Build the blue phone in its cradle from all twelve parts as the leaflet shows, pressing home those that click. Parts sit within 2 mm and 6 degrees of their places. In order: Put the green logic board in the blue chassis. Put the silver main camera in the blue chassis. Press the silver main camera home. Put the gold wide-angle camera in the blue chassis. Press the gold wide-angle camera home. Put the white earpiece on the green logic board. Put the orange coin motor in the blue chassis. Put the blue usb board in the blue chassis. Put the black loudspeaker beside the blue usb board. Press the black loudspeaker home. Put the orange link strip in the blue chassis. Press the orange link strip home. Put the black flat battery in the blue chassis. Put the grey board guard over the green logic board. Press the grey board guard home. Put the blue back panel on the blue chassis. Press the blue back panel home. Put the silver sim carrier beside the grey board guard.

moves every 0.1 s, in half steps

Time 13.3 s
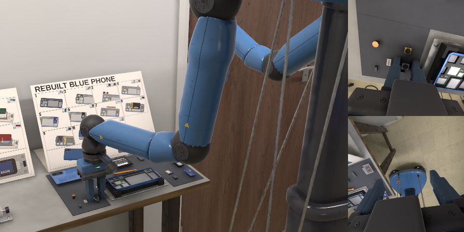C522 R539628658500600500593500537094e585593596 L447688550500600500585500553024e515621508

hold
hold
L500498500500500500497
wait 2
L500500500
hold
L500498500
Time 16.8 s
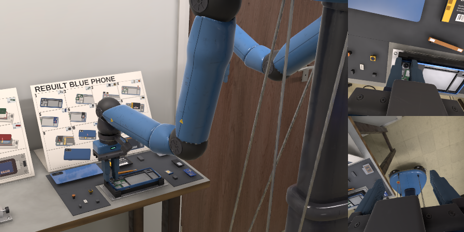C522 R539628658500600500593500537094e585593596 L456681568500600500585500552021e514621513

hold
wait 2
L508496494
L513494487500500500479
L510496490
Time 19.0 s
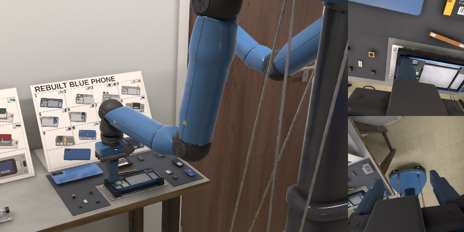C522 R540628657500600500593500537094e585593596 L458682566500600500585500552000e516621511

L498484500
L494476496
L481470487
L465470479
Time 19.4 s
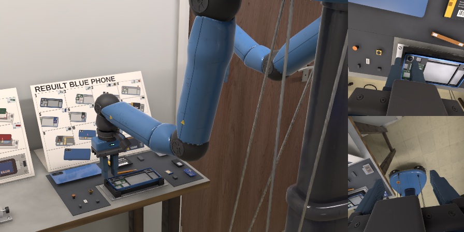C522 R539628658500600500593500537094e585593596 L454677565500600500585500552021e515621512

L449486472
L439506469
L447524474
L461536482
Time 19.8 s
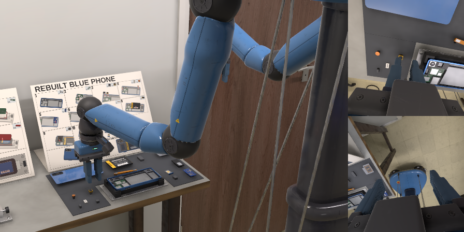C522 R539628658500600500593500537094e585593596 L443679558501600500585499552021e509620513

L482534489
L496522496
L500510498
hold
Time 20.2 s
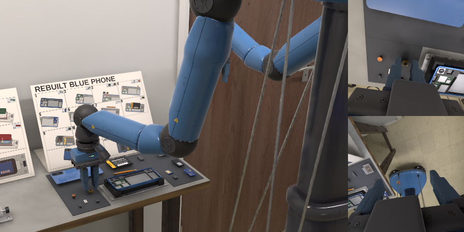C522 R539628658500600500593500537094e585593596 L441684557500600500585500552021e508620514

L500500500
hold
L500502500
L500508500
L500512500
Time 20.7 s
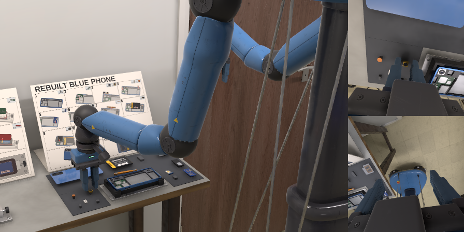C522 R539628658500600500593500537094e585593596 L441685557500600500585500552021e508620514

L500512500
L500508500
hold
hold
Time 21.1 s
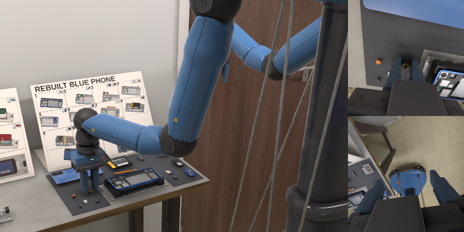C522 R539628658500600500593500537094e585593596 L441686558500600500585500552021e507620514

L502500500500500500488
hold
hold
hold
hold
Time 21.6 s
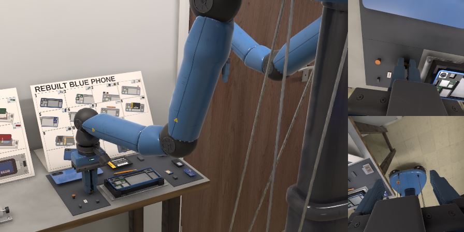C522 R539628658500600500593500537094e585593596 L441686558500600500585500552010e508620514

hold
hold
L500500500500500500497
L500500500500500500506
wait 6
L500486500
L504472502
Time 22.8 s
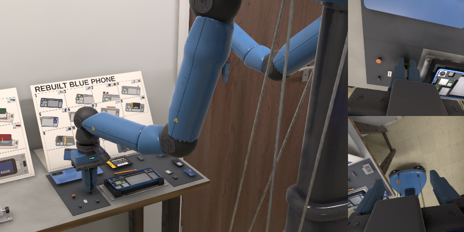C522 R539628658500600500593500537094e585593596 L441684558500600500585500552010e508620514

L514458509
L527450519
L549458532
L566476543
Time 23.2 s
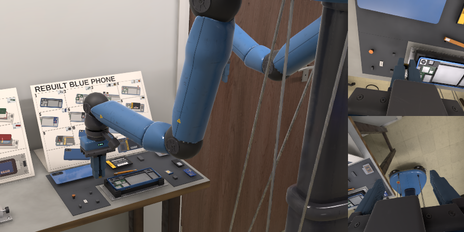C522 R539628658500600500593500537094e585593596 L449675563500600500585500552010e511620513

L566496545
L556512538
L537522524
L519522513
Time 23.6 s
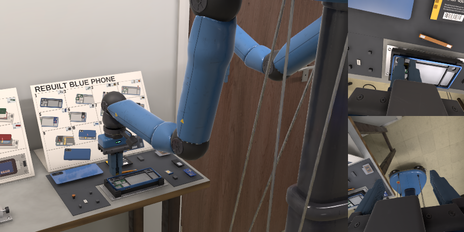C522 R539628658500600500593500537094e585593596 L460678571500600499585500552010e515621513

L508512506
L502504502
L500500500
hold
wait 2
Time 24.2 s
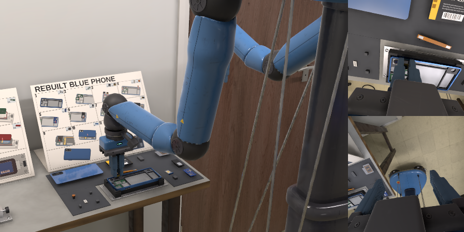C522 R539628658500600500593500537094e585593596 L460679571500600500585500552010e515621513

L500506500
L500510500
L500510500
L500506500
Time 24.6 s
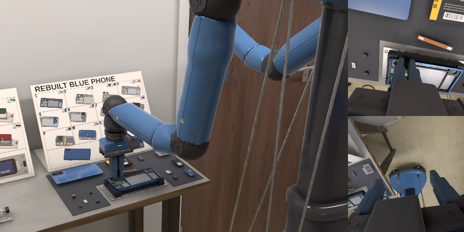C522 R539628658500600500593500537094e585593596 L460681571500600500585500552010e515621513

hold
L500500500
hold
hold
L500500498500500500510
L500500498500500500508
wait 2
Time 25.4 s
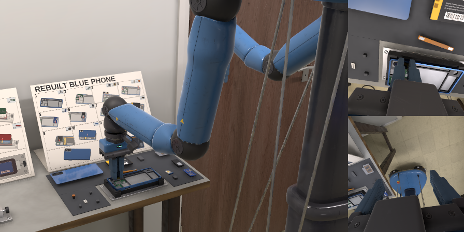C522 R539628658500600500593500537094e585593596 L460682571500600500585500552011e515621513

hold
hold
hold
hold
L506496492
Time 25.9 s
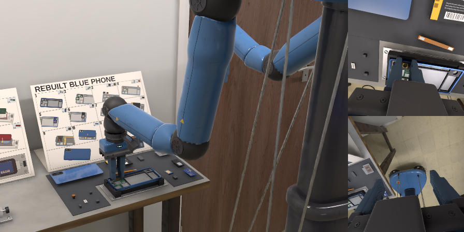C522 R539628658500600500593500537094e585593596 L460681571500600500585500552018e515621513

L509494484500500500482
L505496486
L502498494
hold
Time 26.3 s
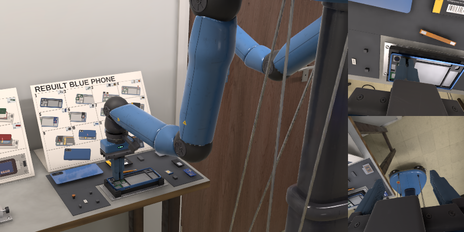C522 R539628658500600500593500537094e585593596 L461681568500600500585500552000e517621511

hold
hold
L500500500
L500504500
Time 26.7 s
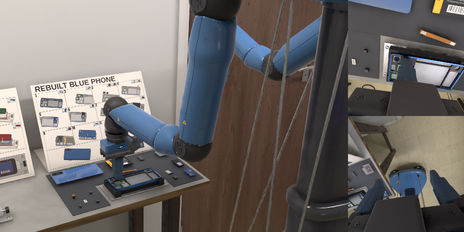C522 R539628658500600500593500537094e585593596 L461681569500600500585500552000e517621511

L500508500
L500510500
L500514500
L500518498
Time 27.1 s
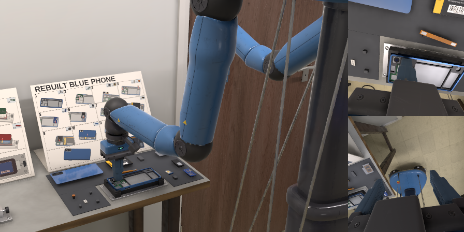C522 R540628657500600500593500537094e585592596 L461682569500600500585500552000e516621511

L500522498
L500522500
hold
hold
L500508498
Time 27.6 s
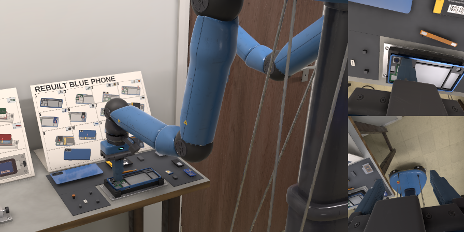C522 R540628657500600500593500537094e585593596 L461682568499600500585500552000e516621511

L500496498500500498518
L498484496
L492476490
L481472477
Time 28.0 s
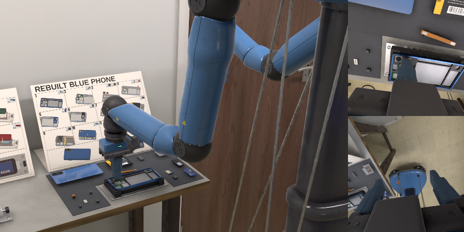C522 R539628658500600500593500537094e585593596 L461680568500600500585500552000e517621511

L466472463500502500500
L452480450
L441492440498502500500
L437508439498504500500
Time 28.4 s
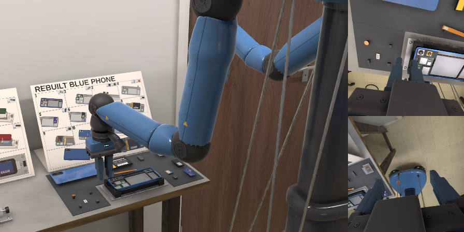C522 R540628657500600500593500537094e585593596 L452675559500600501586499551018e515621510

L442522442
L454534454500502502500
L469540465500502502500
L483536481
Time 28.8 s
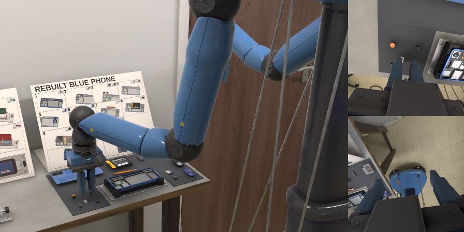C522 R539628658500600500593500537094e585593596 L441681547500600501587499549018e511621510

L494528492
hold
L500504500
hold
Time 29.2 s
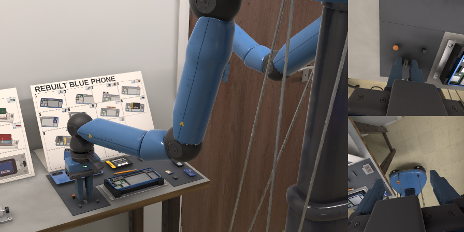C522 R539628658500600500593500537094e585593596 L439686546500600500587500549018e510621510

L502500500
hold
hold
L500506500
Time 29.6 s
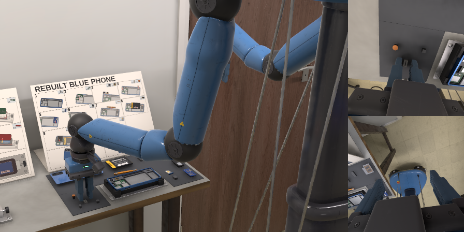C522 R539628658500600500593500537094e585593596 L439686546500600500587500549018e510621510

L500514502
L500514502
L500508500
hold
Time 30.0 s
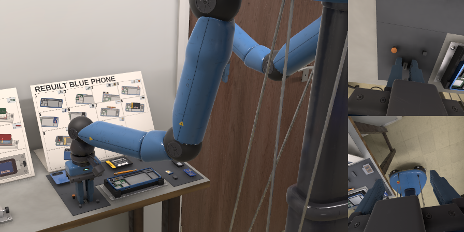C522 R539628658500600500593500537094e585593596 L439688546500600500587500549018e510621510

hold
L500500500500500500489
hold
hold
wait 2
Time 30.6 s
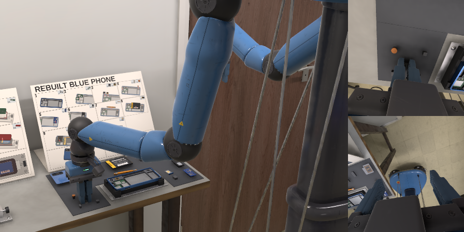C522 R539628658500600500593500537094e585593596 L439689546500600500587500549009e510620510

hold
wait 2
L502490500
L502476500
L506462504
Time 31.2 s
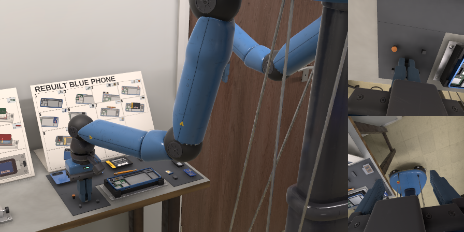C522 R539628658500600500593500537094e585593596 L439686546500600500587500549007e510621510

L514452511
L529450523500498500500
L541454534
L552472546500496500500
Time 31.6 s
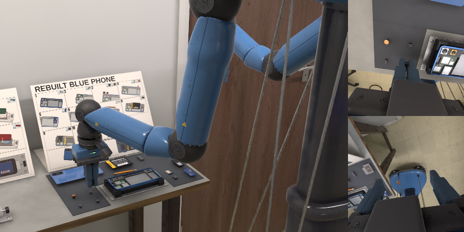C522 R539628658500600500593500537094e585593596 L445676551500600500587500550007e514621509

L556492550
L550508544500498498500
L540518536500498498500
L527522523
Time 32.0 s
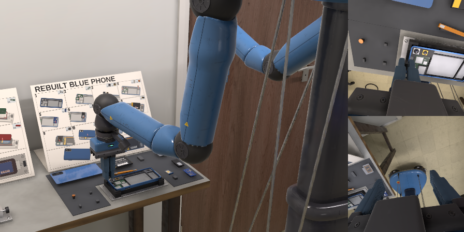C522 R539628658500600500593500537094e585593596 L456676561500600500586500552007e517621509

L514520511
L506512504
hold
hold
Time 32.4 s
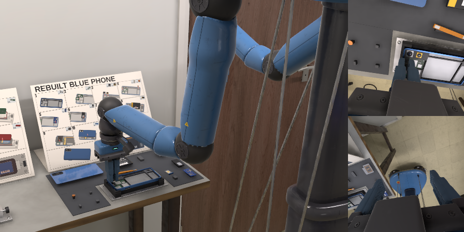C522 R539628658500600500593500537094e585593596 L458679562500600500585500552007e517621509

hold
hold
L498506500
L498512500500498500500
L500510500
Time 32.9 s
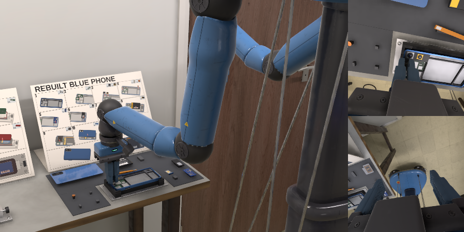C522 R539628658500600500593500537094e585593596 L458681562500600500585500553007e517621509

L500506500
hold
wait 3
L500500498500500500508
hold
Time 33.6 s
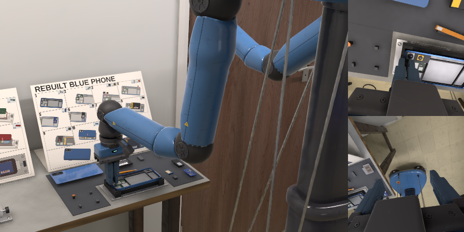C522 R539628658500600500593500537094e585593596 L458681562500600500585500553007e517621509

hold
hold
hold
hold
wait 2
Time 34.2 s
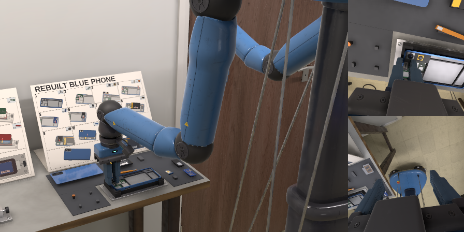C522 R539628658500600500593500537094e585593596 L458681562500600500585500553015e517621509

L498488498500500500505
L490478496
L474474489
L457474482
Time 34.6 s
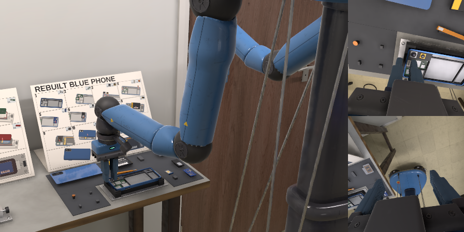C522 R539628658500600500593500537094e585593596 L455678561500600500585500553020e516621510

L439480475
L427490469
L423504467
L427516469500502502500
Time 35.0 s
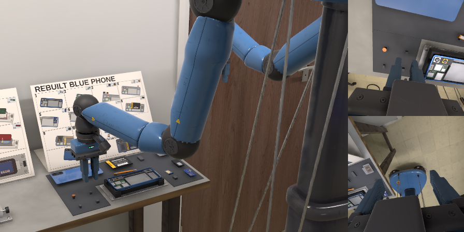C522 R539628658500600500593500537094e585593596 L440676555501600500585499553020e508620513

L441526474
L457534482
L478532489
L492524496
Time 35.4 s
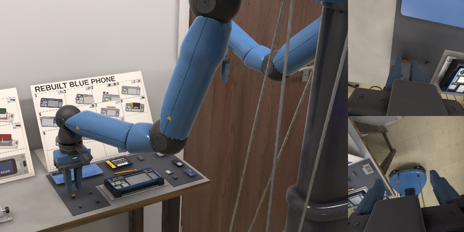C522 R539628658500600500593500537094e585593596 L430682550500600500585500552020e501618515

L498512498
L500502500
hold
hold
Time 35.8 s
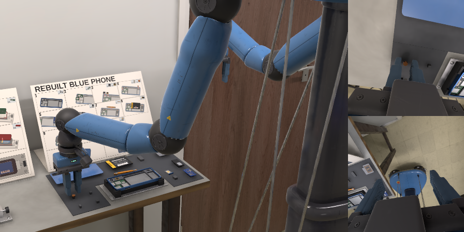C522 R539628658500600500593500537094e585593596 L429684550500600500586500552020e501618515

L500506500
L500512502
L500510502
L500506500
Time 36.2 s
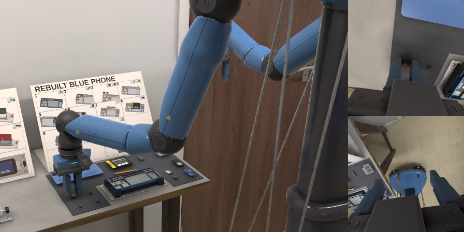C522 R539628658500600500593500537094e585593596 L430686550500600500586500552020e500618515

hold
L502502500
L502500500500500500488
hold
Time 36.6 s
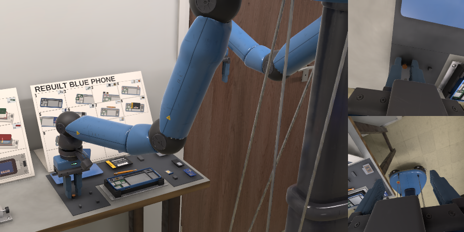C522 R539628658500600500593500537094e585593596 L430687551500600500586500552020e501618515

hold
hold
hold
hold
hold
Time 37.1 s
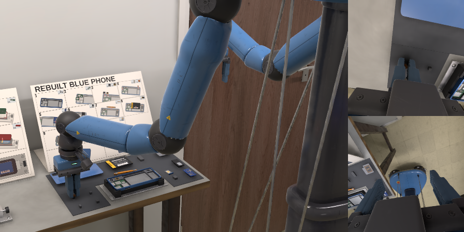C522 R539628658500600500593500537094e585593596 L430687550500600500586500552009e501618515

L500500500500500500497
hold
hold
L502486500
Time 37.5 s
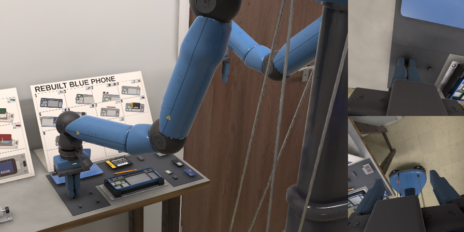C522 R539628658500600500593500537094e585593596 L430686550500600500586500552008e501618515

L508472504
L525464517
L545460528
L566462541
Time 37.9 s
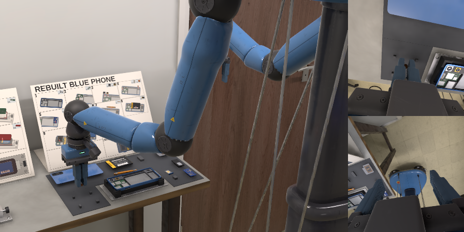C522 R539628658500600500593500537094e585593596 L437678555499600500585500552008e505619514

L580470551
L586480554
L588490556
L590498556
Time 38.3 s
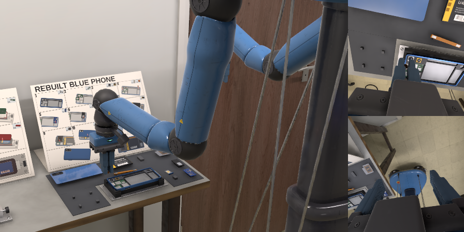C522 R539628658500600500593500537094e585593596 L456674568499600500586501552008e513621513

L590500556
L589504558
L588510556
L578514549
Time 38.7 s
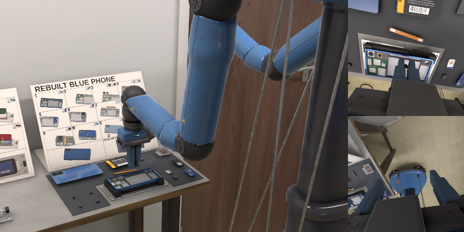C522 R539628658500600500593500537094e585593596 L475676580499600500586501552008e518621513

L564516541
L543516528
L527516517
L512510507
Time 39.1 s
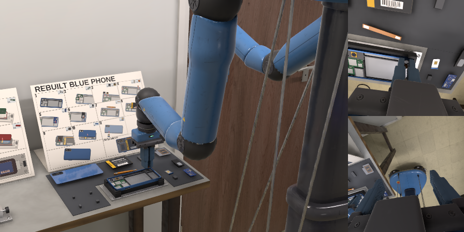C522 R539628658500600500593500537094e585593596 L484679585499600500586501552008e519621514

L504502504
hold
hold
L500506498
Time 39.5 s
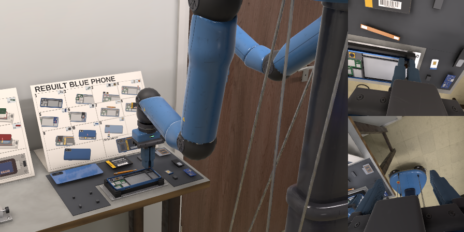C522 R539628658500600500593500537094e585593596 L484679586500600500585500552008e519621514

L500512498
L500510500
L500506500
hold
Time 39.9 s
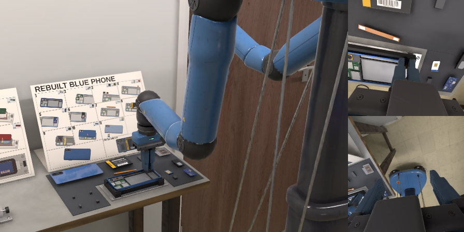C522 R539628658500600500593500537094e585593596 L484681586500600500585500552008e519621514

hold
hold
hold
L500500500500500500509
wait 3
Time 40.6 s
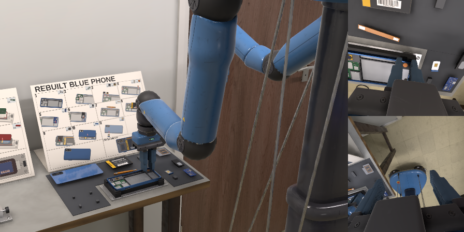C522 R539628658500600500593500537094e585593596 L484681586500600500586500552017e519621514

hold
hold
L506488500500500500516
L514478501
L534474505
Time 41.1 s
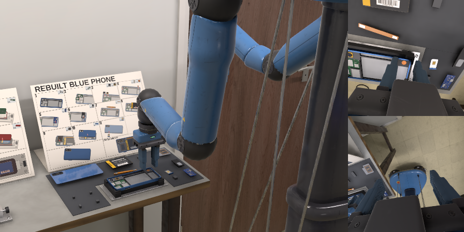C522 R539628658500600500593500537094e585593596 L485680586500600500585500552033e519621514

L554474508
L575480511
L589490512
L593504512
